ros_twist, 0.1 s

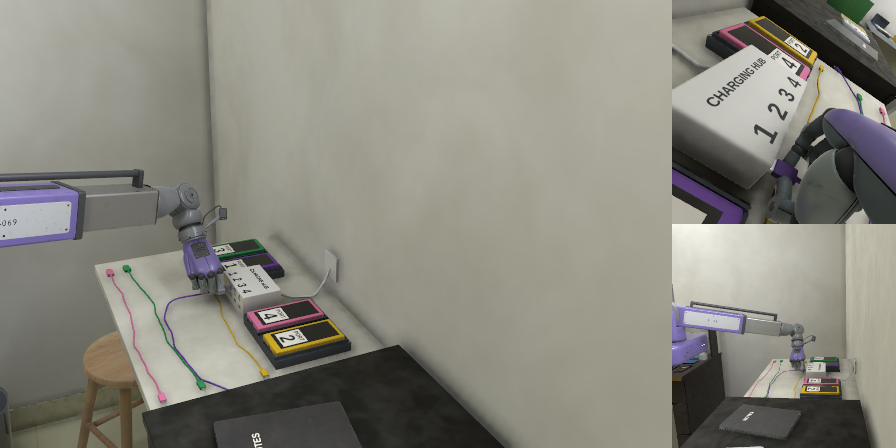R 652 183 10, 14 1 -99, -2 -100 -2, 0, tips 17 36 104, 19 60 104, 7 33 70, -8 29 64, -17 31 56. Base. Camera 263 -1152 781, 42 82 -39, 89 -45 3

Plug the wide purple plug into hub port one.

twist: {linear: {x: 0.006, y: 0.000, z: -0.002}, angular: {x: 0.00, y: 0.00, z: 0.00}}
gripper: {position: 0.000}
thumb: {thumb_x: 0.000, thumb_y: 0.000, thumb_z: 0.000}
index: {index_x: 0.000, index_y: 0.000, index_z: 0.000}
middle: {middle_x: 0.000, middle_y: 0.000, middle_z: 0.000}
ring: {ring_x: 0.000, ring_y: 0.000, ring_z: 0.000}
little: {little_x: 0.000, little_y: 0.000, little_z: 0.000}
cmd_vel: {linear: {x: 0.000, y: 0.000}, angular: {z: 0.00}}
